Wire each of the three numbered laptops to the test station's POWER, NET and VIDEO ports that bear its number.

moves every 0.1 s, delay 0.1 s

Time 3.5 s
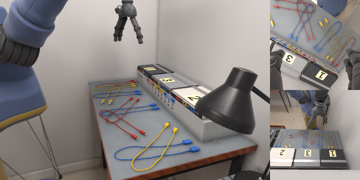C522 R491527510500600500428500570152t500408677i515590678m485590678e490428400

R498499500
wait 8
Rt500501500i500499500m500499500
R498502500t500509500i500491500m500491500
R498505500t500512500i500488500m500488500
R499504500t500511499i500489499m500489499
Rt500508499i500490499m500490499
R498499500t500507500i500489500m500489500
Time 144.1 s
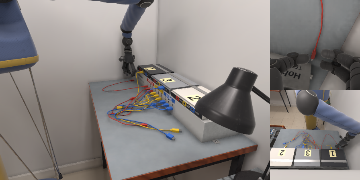C522 R491607595505600504446500584025t500476658i515523660m485523660e509475497

R501509502
hold
hold
R499499500
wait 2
R499506500500506499500
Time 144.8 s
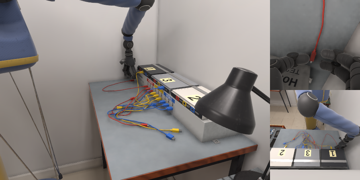C522 R492610595505600505445499584024t500476658i515523660m485522660e509477497

R500513499500511499500e495512505
R500514499500509500500
R499509500
R498506499
R499500500500500499500
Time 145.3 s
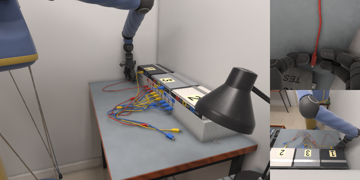C522 R492615595506600504455499589024t500476658i515523660m485522660e508481498

hold
hold
Rt500504500i500496500m500496500
Rt500505500i500495500m500495500
Ri500495500m500495500
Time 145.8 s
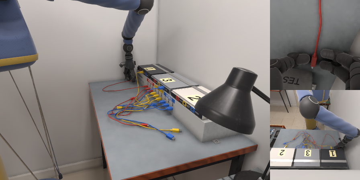C522 R492616595507600504455499589021t500478658i515521660m485521660e508481498

Rt500503500i500495500m500495500
Rt500503500i500495500m500495500
Rt500503500i500495500m500495500
Rt500504500i500495500m500495500
Rt500504500i500495500m500495500
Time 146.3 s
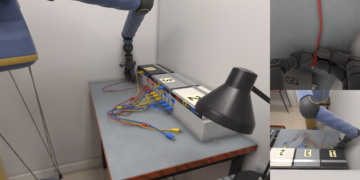C522 R492616595507600504455499589008t500483659i515513660m485513660e508481498

Rt500499500i500495500m500500499
Rt500509495i500492496m500492496
Rt500518488i500485490m500484491
Rt500525482i500480486m500479487
Rm500479487
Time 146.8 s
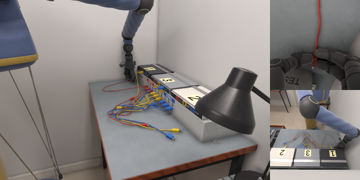C522 R492616595507600504455499589004t500485658i515509659m485512660e508481498

R498492500
R498484499t500524483m500478487
R496471496i500481488
R492461491500501500500
R489454488e509475488
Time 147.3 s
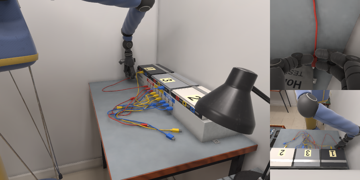C522 R491605594507600505455499590003t500485659i515509660m485512660e510475495

R488454485500501501500t500525482m500477486e509474488
R490454482500502501500
R495460476500503501500
R506475468500505501500e516487468
R515492466501506502500e517496463
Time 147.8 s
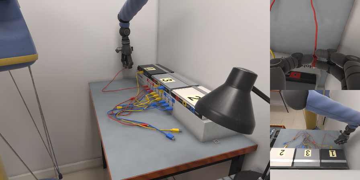C522 R488585584506600506459497591003t500485659i515509660m485512660e516464486

R515504476501505502500
R511508489
R505506499
hold
hold
